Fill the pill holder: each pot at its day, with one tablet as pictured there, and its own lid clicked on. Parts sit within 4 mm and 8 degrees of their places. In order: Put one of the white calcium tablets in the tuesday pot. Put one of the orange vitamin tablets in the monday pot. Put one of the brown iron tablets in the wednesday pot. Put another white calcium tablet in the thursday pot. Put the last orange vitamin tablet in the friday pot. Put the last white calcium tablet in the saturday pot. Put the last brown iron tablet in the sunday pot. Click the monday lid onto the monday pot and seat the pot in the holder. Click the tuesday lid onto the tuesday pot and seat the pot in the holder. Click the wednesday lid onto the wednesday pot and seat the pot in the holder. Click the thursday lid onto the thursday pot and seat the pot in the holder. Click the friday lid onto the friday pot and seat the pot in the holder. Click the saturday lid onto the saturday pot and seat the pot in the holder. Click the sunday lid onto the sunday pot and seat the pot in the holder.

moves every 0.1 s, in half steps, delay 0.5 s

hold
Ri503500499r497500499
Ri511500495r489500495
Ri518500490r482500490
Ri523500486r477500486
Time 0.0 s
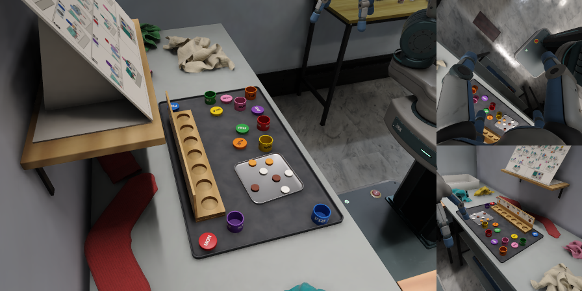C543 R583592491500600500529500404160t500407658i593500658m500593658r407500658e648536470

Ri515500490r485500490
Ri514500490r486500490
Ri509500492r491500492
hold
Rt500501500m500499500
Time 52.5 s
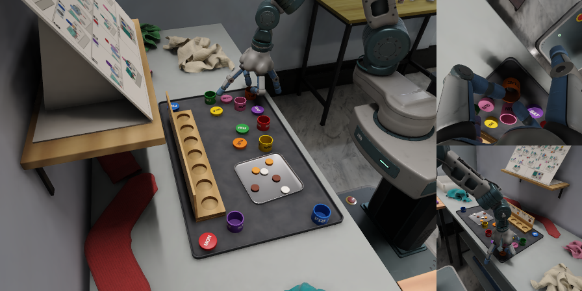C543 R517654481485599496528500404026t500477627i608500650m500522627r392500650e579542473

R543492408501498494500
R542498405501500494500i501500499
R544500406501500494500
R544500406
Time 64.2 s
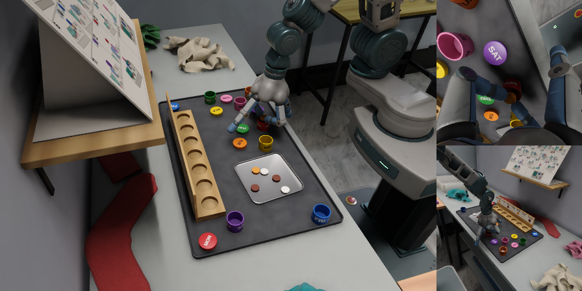C543 R524654441487599492553500415016t500483627i608500651m500518627r385500646e582539459

R516482477500496500500i509500492r494500495
R531484451502488496500i508500494r496500496
R543488426505480494500r497500497
R553494410507480490500i503500497
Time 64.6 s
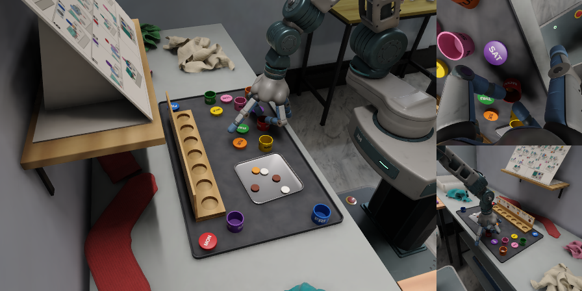C543 R524655441487599492553500416024t500478627i609500650m500521627r385500646e582539459

R557498408507486490500
R558504410507492490500i501500499e494502468
R553508415506498492500e487508463
R541512435503500495500
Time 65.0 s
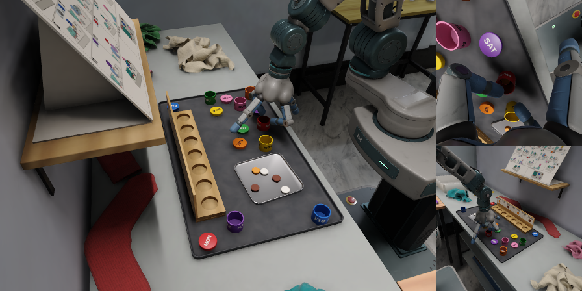C543 R527652436488599492557500418031t500475627i620500641m500525627r378500640e585538458

R526516457
R513514478
R506510492
hold
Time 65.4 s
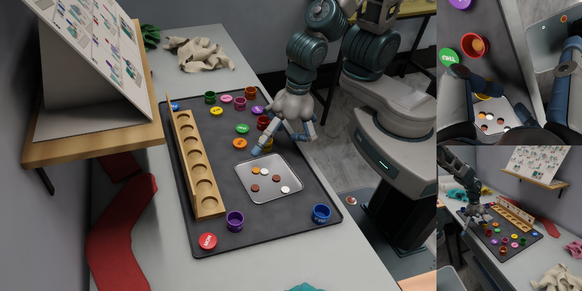C543 R539651417495600496565501424031t500475627i624500638m500525627r376500639e585538452

hold
hold
R500508500
R500516500
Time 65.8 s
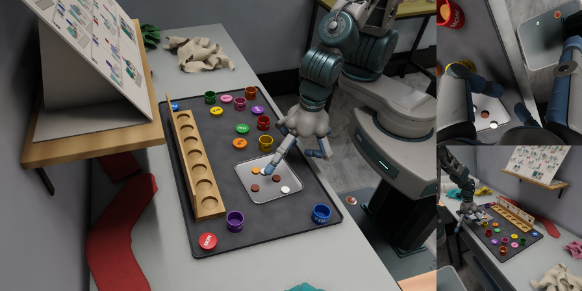C543 R546654407497600498565500424031t500475627i624500638m500525627r376500639e582539446

R500520500
R500520500
R500516500
hold
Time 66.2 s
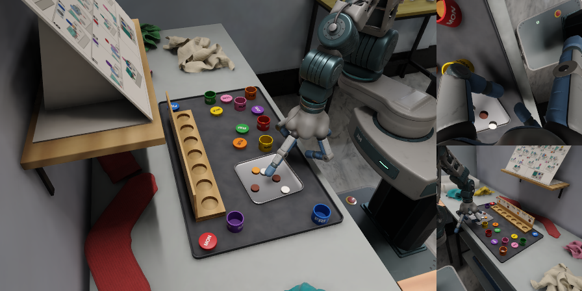C543 R546655406497600497565500424031t500475627i624500638m500525627r376500639e582539446

R504502502
R507500504
R513500504
R520500505
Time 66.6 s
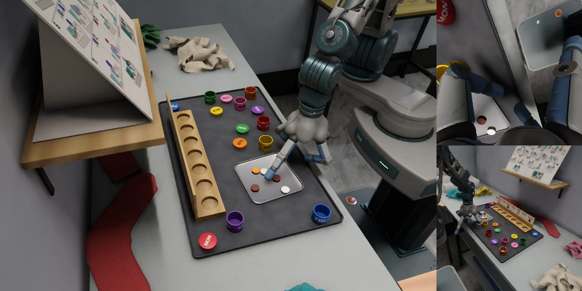C543 R546659406497600498565500424031t500475627i624500638m500525627r376500639e580540443

R525500508
R529500510
R529500510e525502512
R527500509
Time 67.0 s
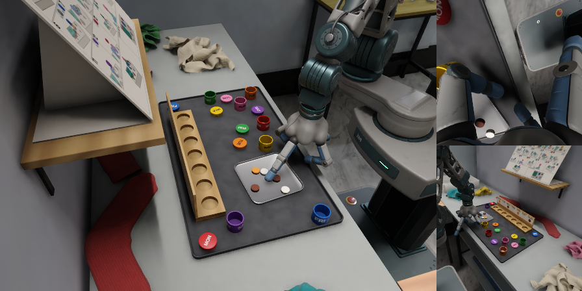C543 R546660407497600497565500424031t500475627i624500638m500525627r376500639e580540443

R522500506
R510500503
R504498502
R502494501
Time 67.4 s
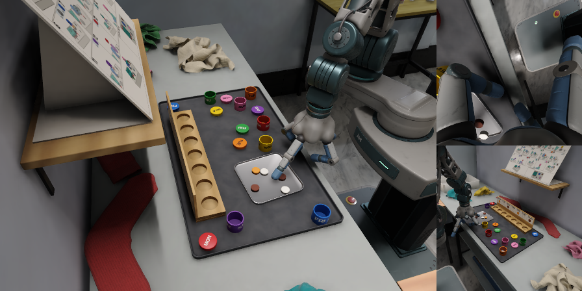C543 R551660408497600497565500424031t500475627i624500638m500525627r376500639e583539445

R499482497496502503500
R492470494494504508500
R477464480493514510500
R458466459493526510500
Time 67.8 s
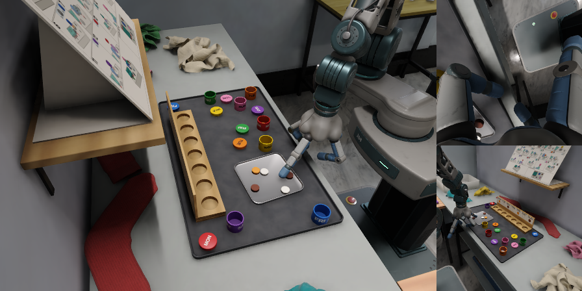C543 R555660409497600497565500424031t500475627i624500638m500525627r376500639e586539447

R442480442494534508500
R436496440496536507500
R440514441498536504500
R449530450499532502500
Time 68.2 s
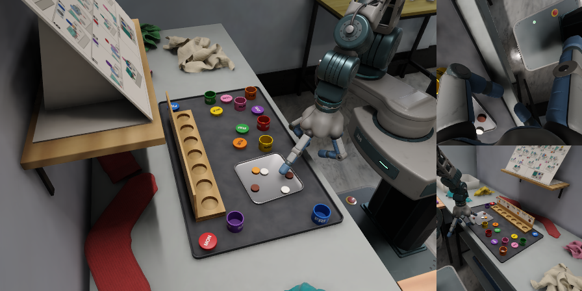C543 R555656409494600495564500423031t500475627i624500638m500525627r376500639e589538450

R465536467499522502500
R483534485499512502500
R496524496
R498512499
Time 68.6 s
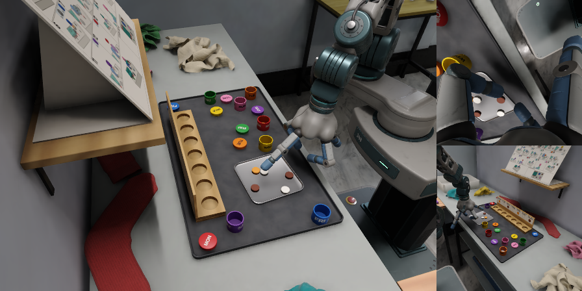C543 R544652398487599493545500411031t500475627i624500638m500525627r376500639e585539445

R500504500
hold
hold
R501504498
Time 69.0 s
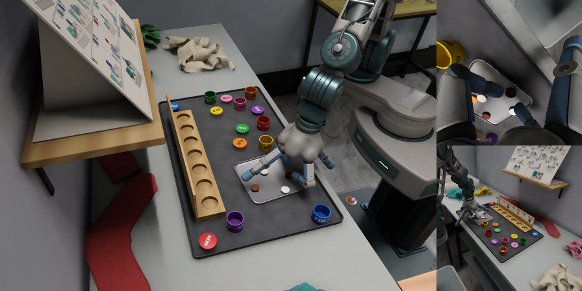C543 R536658391486599496529500404031t500475627i624500638m500525627r376500639e576543434

R499508497
R499510497
R498508499
R500506500
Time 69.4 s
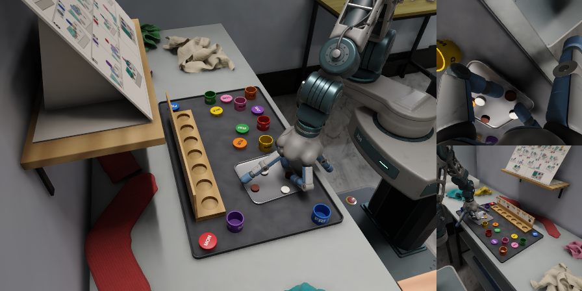C543 R536660391485599495529500404031t500475627i624500638m500525627r376500639e576543433

R500504500
Rt500500501
hold
Rm500501501
